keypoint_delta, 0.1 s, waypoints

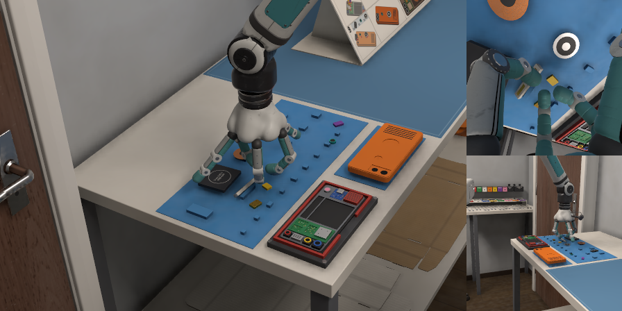R -4 843 1174, 0 100 0, 55 0 -84, 23, tips 0 -19 133, 113 -37 129, 12 15 132, -12 17 145, -112 -36 130. Base. Camera 874, -4 57 82, 100 6 0

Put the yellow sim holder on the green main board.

R500500500498500503503500495t500500500i499501501m500500500r499501501l499499499 B500500500
